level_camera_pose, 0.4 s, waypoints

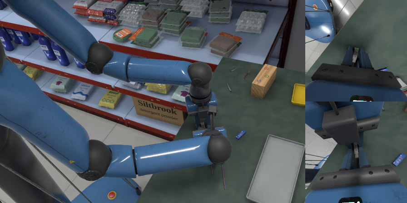R 50 789 628, -7 62 78, 100 0 9, 20. L 46 797 666, 0 100 0, 100 0 9, 22. Camera 810, -11 70 70, 99 16 0
R513697407493562578600500509020 L512699417500600500600500509022

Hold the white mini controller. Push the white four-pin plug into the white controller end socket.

R513690403493562579600500508060 L512692420500600500600500509060
